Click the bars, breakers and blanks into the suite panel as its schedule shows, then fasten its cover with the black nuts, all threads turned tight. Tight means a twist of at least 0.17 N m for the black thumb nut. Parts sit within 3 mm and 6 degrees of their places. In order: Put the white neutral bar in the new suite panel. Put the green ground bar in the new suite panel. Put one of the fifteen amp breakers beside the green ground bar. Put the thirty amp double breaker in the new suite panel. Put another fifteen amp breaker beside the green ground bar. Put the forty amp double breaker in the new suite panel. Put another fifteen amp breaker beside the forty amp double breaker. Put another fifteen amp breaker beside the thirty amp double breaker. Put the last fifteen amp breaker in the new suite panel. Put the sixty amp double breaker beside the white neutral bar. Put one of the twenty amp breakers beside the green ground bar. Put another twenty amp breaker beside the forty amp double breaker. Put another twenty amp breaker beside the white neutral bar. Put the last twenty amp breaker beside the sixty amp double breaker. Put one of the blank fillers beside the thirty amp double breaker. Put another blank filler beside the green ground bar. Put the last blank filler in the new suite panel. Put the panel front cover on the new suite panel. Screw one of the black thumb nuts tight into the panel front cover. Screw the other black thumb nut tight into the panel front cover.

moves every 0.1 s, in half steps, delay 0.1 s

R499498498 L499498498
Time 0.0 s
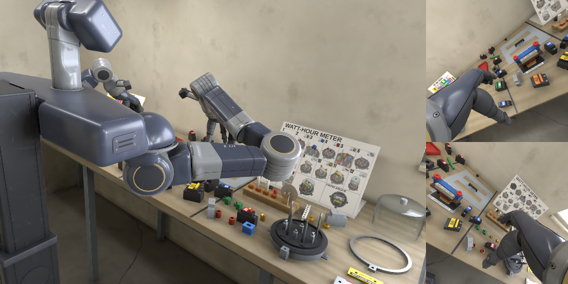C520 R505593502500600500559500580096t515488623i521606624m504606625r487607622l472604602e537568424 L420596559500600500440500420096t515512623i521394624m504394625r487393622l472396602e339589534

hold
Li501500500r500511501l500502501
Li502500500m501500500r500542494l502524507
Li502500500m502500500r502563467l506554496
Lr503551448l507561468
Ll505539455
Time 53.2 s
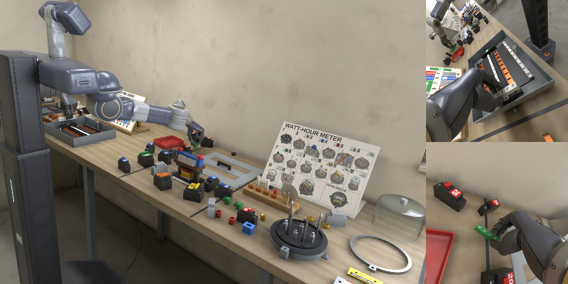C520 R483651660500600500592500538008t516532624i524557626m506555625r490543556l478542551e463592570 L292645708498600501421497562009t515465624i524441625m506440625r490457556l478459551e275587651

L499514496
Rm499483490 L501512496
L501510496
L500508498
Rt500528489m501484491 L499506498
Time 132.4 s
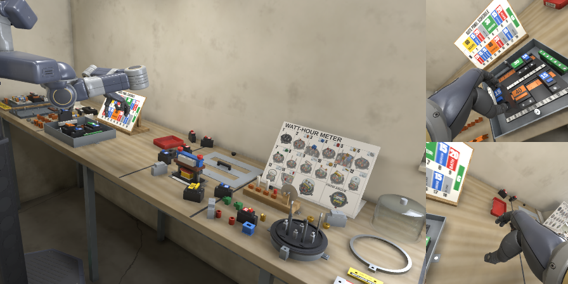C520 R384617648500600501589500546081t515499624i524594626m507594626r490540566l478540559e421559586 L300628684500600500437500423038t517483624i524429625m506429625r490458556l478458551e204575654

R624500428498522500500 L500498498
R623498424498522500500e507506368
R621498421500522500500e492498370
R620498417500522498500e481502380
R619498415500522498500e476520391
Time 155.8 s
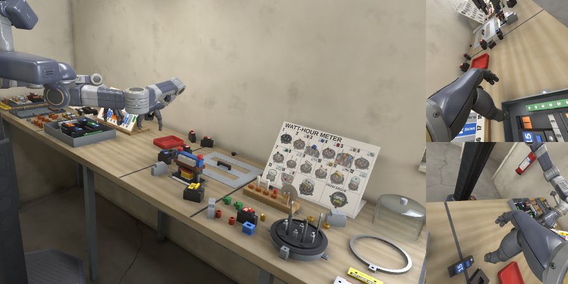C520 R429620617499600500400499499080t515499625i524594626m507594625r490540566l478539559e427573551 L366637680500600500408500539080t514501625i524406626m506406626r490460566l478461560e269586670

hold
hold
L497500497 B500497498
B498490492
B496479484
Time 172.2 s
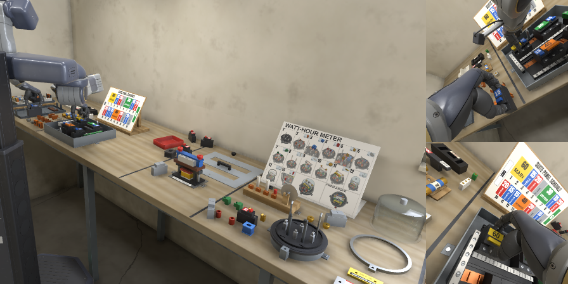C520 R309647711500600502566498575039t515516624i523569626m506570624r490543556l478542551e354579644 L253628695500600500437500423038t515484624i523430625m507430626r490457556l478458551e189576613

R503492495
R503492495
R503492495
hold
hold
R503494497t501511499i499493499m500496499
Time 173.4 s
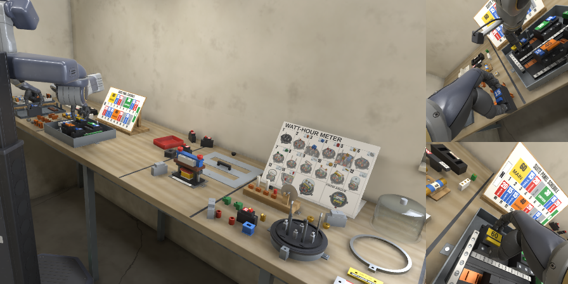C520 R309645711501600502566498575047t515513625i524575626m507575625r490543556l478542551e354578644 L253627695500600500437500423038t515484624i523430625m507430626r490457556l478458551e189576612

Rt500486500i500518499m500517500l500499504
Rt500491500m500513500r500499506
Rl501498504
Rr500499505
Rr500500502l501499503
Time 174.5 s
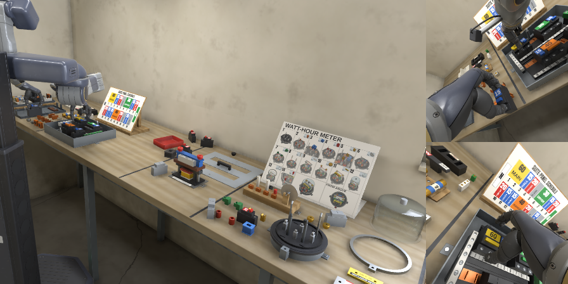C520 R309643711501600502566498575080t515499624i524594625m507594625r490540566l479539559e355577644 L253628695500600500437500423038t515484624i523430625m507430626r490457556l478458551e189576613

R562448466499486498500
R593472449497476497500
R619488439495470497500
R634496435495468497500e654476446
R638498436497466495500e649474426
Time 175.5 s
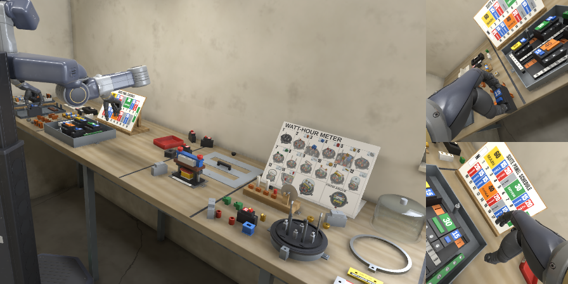C520 R367632687509600500521498598080t515499624i524594625m507594625r490540566l478539560e418561614 L253628695500600500437500422038t515484624i523430625m507430626r490457556l478458551e189576612

R644500493498466493500e548498399
R642498501500466494500e533506418
R638498508500466494500e524520438
R634500516500466492500e518542461
R625500519502468492500e512554478
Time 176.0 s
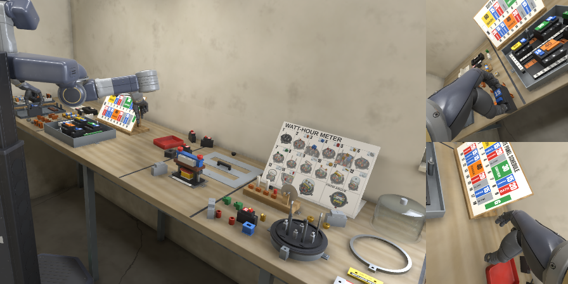C520 R406632686514599502489500599080t515499624i524594625m507594625r490540566l478539560e431561589 L253627695500600500437500423038t515484624i523430625m507430626r490457556l478458551e189576613

R605502516501472494500e505552495
R580506512501478496500
R548516508501486496500
R522528503501492496500
R506520500 Lt502478496i500510498
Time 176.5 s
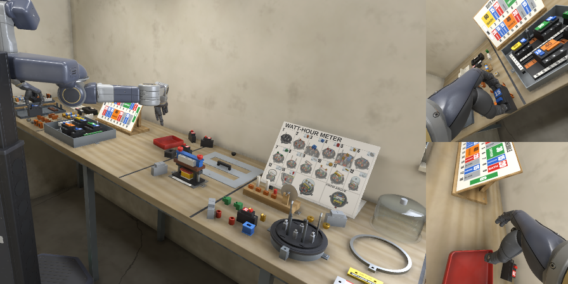C520 R432634691517598506468500595080t515499624i524594625m507594625r490540566l478539560e432575586 L253627695500600500437500423038t515484624i523430625m507430626r490457556l478458551e189576613

R500508498
hold
R499498498
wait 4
R497498497
R496498499
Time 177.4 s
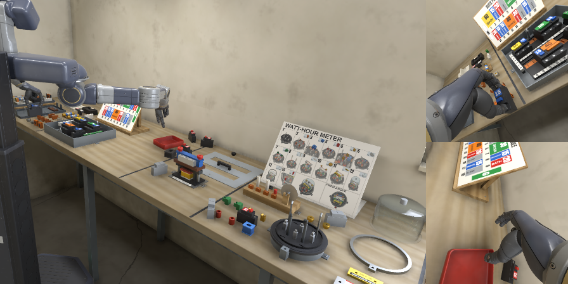C520 R433637691518598507466500594080t515499624i524594625m507594625r490540566l478539560e432577587 L253628695500600500437500423038t516484624i524430625m507430626r490457556l478458551e189576613

Lt502478496
hold
R499498498
hold
B500497500
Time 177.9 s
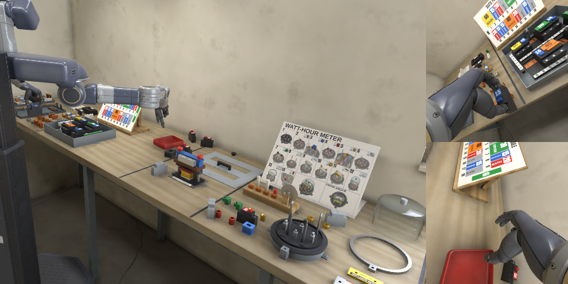C520 R432637691518598507466500594080t515499624i524594625m507594625r490540566l478539560e432577587 L253628695500600500437500423038t516484624i524430625m507431626r490457556l478458551e189576613

B499488500
B497474501
B496460501
B496449501
B495444501
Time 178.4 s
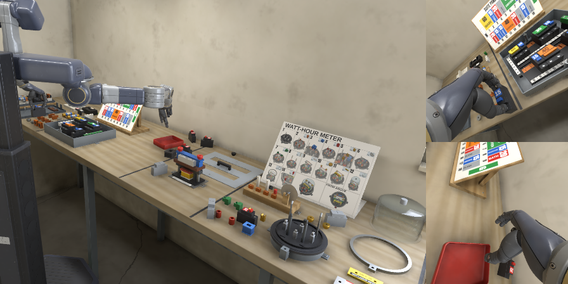C520 R441636690519598507466500594080t515499624i524594625m507594625r490540566l479539560e442577586 L261628693500600500437500422038t516484624i524430625m507431626r490457556l478458551e199576611

R502502499 B495444501
B496449501
B496457501
B497468500
B498482500
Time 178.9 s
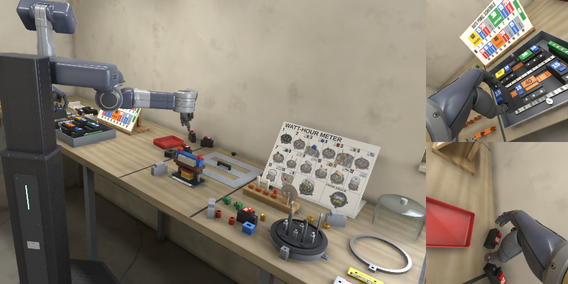C520 R471638686518598507466500594080t515499624i524594625m507594625r490540566l478539560e471577582 L292627689499600500437500422038t516484624i524430625m507431626r490457556l478458551e227576606

hold
hold
hold
hold
hold
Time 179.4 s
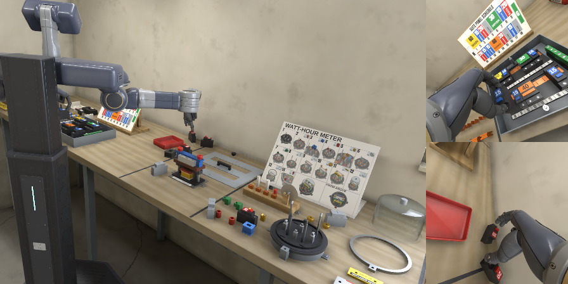C520 R474637686518598507466500594080t515499624i524594625m507594625r490540566l478539560e475577582 L294628688500600500437500422038t516484624i524430625m507431626r490457556l478458551e232576605

hold
hold
hold
hold
hold
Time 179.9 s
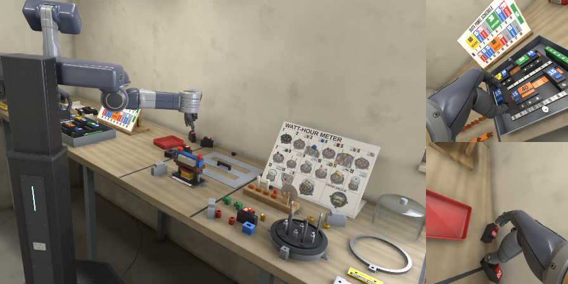C520 R475637686518598507466500594080t515499624i524594625m507594625r490540566l478539560e475577581 L296627688500600500437500422038t516484624i524430625m507431626r490457556l478458551e232576606

R500498502
R500496523
R501496544
R499498545
R497498534
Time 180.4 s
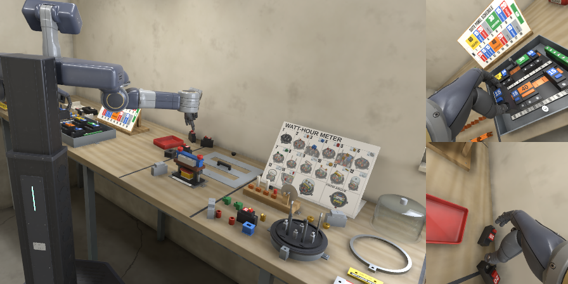C520 R475637691518598507466500594080t515499624i524594625m507594625r490540566l478539560e474578587 L295627688500600500437500422038t516484624i524430625m507431626r490457556l478458551e232576606

R498498516
hold
hold
hold
hold
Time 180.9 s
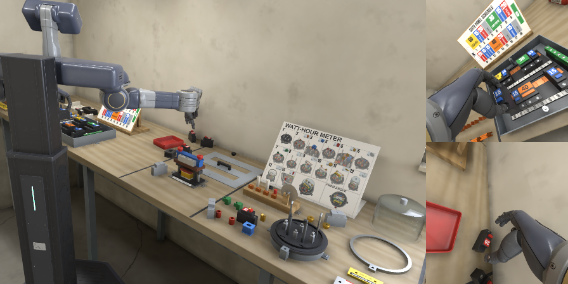C520 R475637696518598507466500594080t515499624i524594625m507594625r490540566l478539560e472579591 L295627688500600500437500422038t516484624i524430625m507431626r490457556l478458551e232576606

hold
hold
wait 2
R507504506500498500500t500506500i500495500m500495500 L500502502500502500500
R514514512 L501506504502506500500
R512530511t500506500i500495500m500495500 L501514504
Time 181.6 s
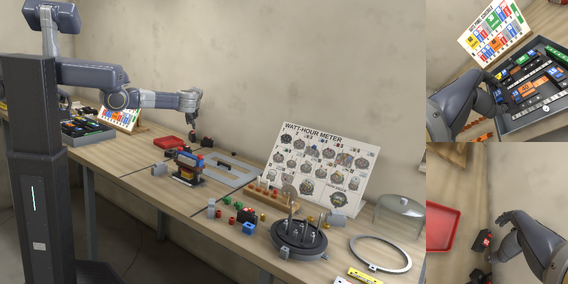C520 R476638697518598507465500594075t515502624i524592625m507592625r490540566l478539560e471579592 L295628689500600500436500423038t516484624i524430625m507431626r490457556l478458551e232576606

R509540506t500505500i500495500m500495500e490522514 L499520504500502500500
R504542501t500505500i500495500m500495500e492520515 L498524500500502502500
R500536498t500505500i500495500m500495500e494518509 L499526498
R499526498t500505500i500495500m500495500 L501528496
R499514498t500505500i500495500m500495500 L500528498
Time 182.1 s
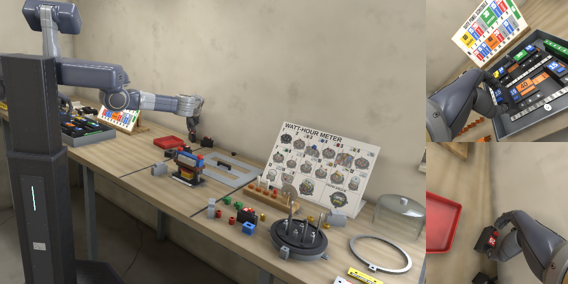C520 R477648698518598507465500594059t515510624i524584625m507584625r490540566l478539560e469585595 L295635690499600500434499424038t516484624i524430625m507431626r490457556l478458551e233580607

R499504498t500504500i500495500m500495500 L499528498
Rt500504500i500495500m500495500 L499526498
Rt500504500i500495500m500495500 L499520498e503508503
Rt500504500i500495500m500495500 L500516498e503508503
Rt500499500i500501500m500495500 L500512498e503508503
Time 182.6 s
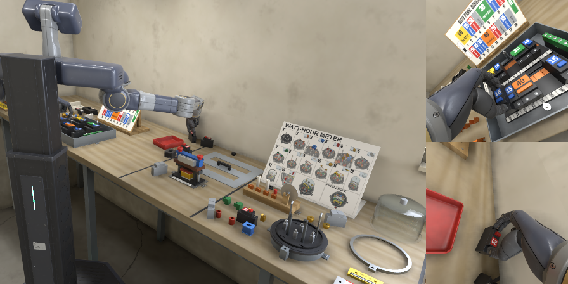C520 R477649698518598507465500594048t515515624i524578626m507576625r490540566l478539560e469586595 L295642690499600501434500424038t516484624i524430625m507431626r490457556l478458551e233584607

Ri500501500m500495500 L500510498e501502502
Rm500495500
Rm500495500 L499500498
Rt501506500i500497500m500499500
Rt501515498i499493499m500496498r500500497l500500498
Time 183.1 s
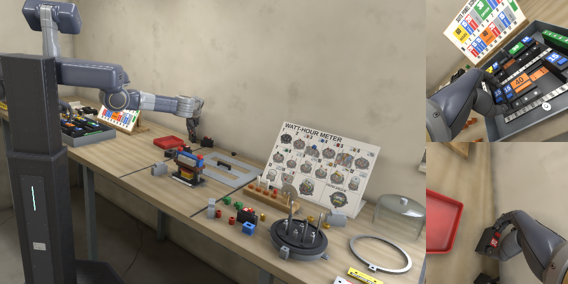C520 R477650698518598507465500594047t515513624i524579626m507570626r490540566l478539560e469586595 L295644690499600501434500424038t516484624i524430626m507431626r490457556l478458551e233585607

Rt501522496i499490498m499493497l501500497
Rt501521496i499490498m499492497r500500497
Rt501521496i499487498m499490497r500500497l501501497
Rr500500497
Rr500500497l500500498 L498500500
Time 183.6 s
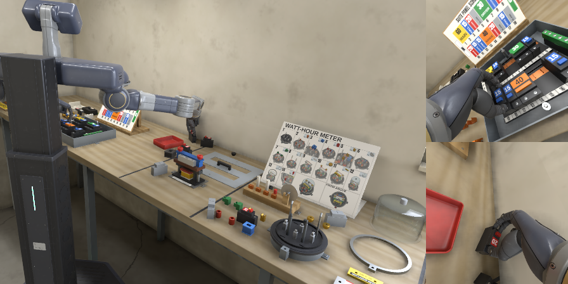C520 R477650698518598507465500594043t514517624i524578625m506571625r490540562l479540556e469586595 L295644690499600501434500424038t516484624i524430626m507431626r490457556l478458551e233585607

Rm500490497r500500497l500500498 L496500499
hold
Rt503521496r500501497l500501498
hold
hold
R499490498r500501499l500501499 L500506498
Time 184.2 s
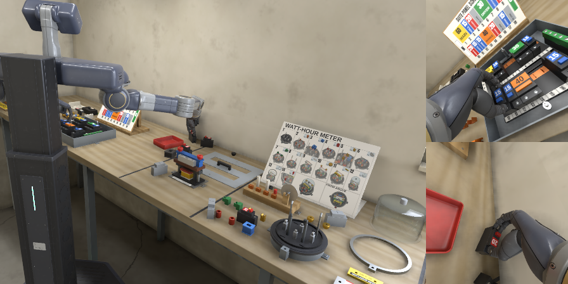C520 R477650698518598507465500594043t514516624i524578625m506570625r490541557l478541552e469586595 L295644690499600501434500424038t516484624i524430626m507431626r490457556l478458551e233585607

R499482498 L500512498
R499474498 L499516498
R499470498r499501499 L499520498
R498472500 L499526498
R498480501 L497530497
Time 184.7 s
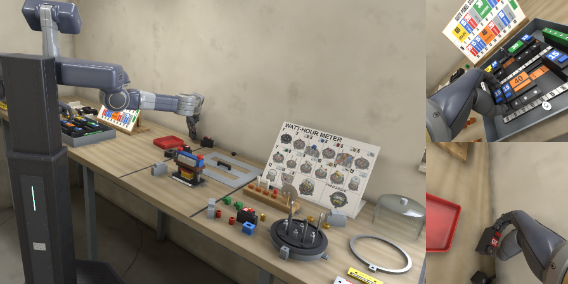C520 R477644698518598507465500594043t515516624i524578625m506570625r490542556l478542551e470584595 L295646690499600501435500424038t516485625i524431625m507431626r490457556l478458551e234586607

R498490501 L497534497
L497538497
hold
hold
hold
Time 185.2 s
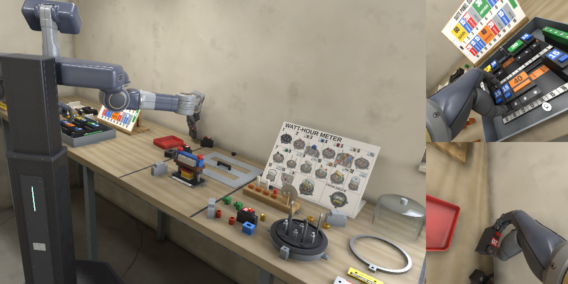C520 R478642698518598507465500594043t515516624i524578625m506570625r490543556l478542551e470583595 L296647690499600501435500424038t516486624i524432625m507433625r490457556l478458551e234587608

hold
hold
hold
R497498505
hold
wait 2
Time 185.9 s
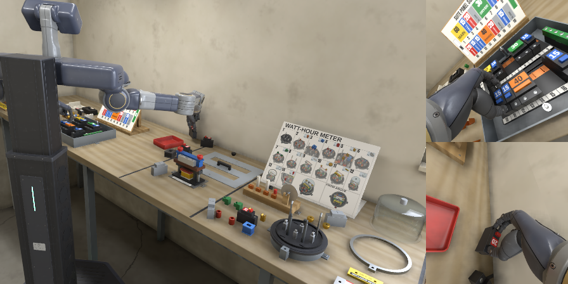C520 R478643698518598507465500594043t515516624i524578625m506570625r490543556l478542551e470583596 L296647690499600501435500424038t516486624i524432625m507433625r490457556l478458551e234587608

L495522495
R497498503 L495508495
L495498497
L495492495e497490497
L497490495
Lt500477496i498510498m499512496
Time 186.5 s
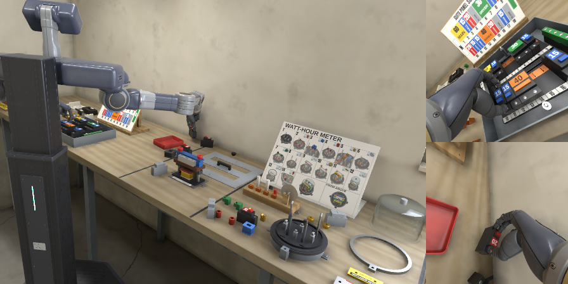C520 R477643699518598507465500594043t515516624i524578625m506570625r490543556l478542551e470583596 L295646690499600500434499425038t516485625i524431626m507431626r490457556l478458551e234587607

L499492498
hold
hold
L499498496
hold
hold
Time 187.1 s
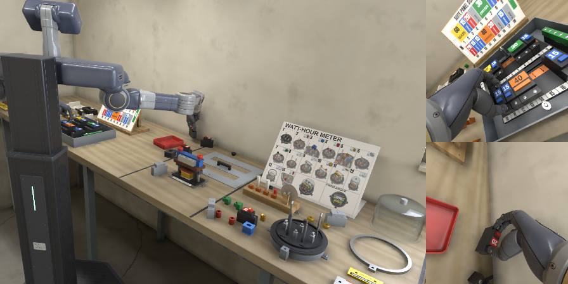C520 R477642699518598507465500594043t515516624i524578625m506570625r490543556l478542551e470582595 L295646690499600501434500425038t516484625i524430626m507431626r490457556l478458551e234586606

hold
L499498498500500500500
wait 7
R497490497 L499496498t500483497i499509498m499510496
R495482497500498500500 L499494498t500493499i500503499m500504498
R477474494500490500500 Lt500501500i500499500m500499500
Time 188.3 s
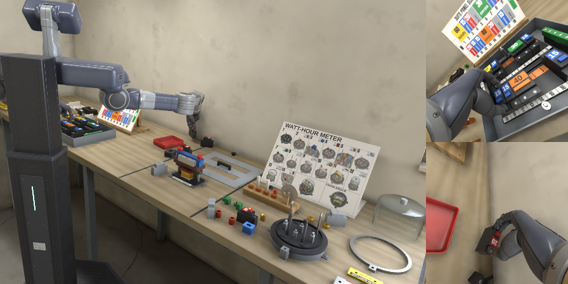C520 R477642699518598507465500594043t515516624i524578625m506570625r490543556l478542551e470582595 L295646690499600501434500424038t516484625i524430626m507431626r490457556l478458551e234587606

R451468490500478500500 L499492498t500502500i500498500m500498500
R411466484500460500500e502490499 L499476498t500503500i500497500m500497500
R375466479500444500500e499496504 L503460497t500503500i500496500m500496500
R356466476500434500500e494498517 L523458498498502500500t500509500i500488500m500487500r500501502l500501501
R349466476500430500500e487500528 L541466500499504498500t500515499i500481499m500480499r500502506l501502505
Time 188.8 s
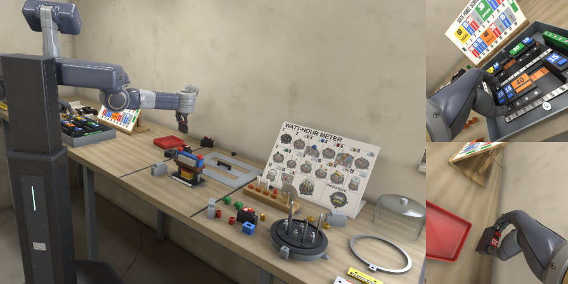C520 R459634696515598511440500580043t515516624i524578625m506570625r490543556l478542551e471580594 L295642689499600501435500424046t516488625i524427626m507427626r490457556l478458551e233584607

R347472478500428500500e479502542 L542484498499504498500i500482499m500481499r500502504l500502504
R345478477500428502500e469506556 L532494498500504500500t500506500m500489499r500503504l501502506
R345484475500430502500e461508564 L517498498500502500500i500496500r500502504
R347490476500430502500e450504574 L505498497l501501504
R347496476500430500500e439506579
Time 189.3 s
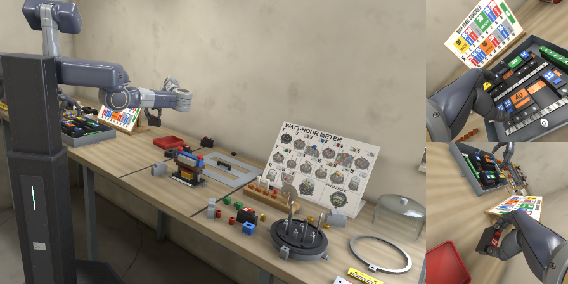C520 R417628690505598519403500525043t515516624i524578625m506570625r490543556l478542551e465580604 L304637690500600500432500427081t516502624i524406625m507406625r490461562l479461557e236581612

R349498478500430500500e425504582 Lr500500502
R349498478500430500500e411502583 Lr500499501
R351498479500430500500e392500584 Lr500499501
R353498477500432502500e379498577 Lr500499501
R361498477500436502500e370494566
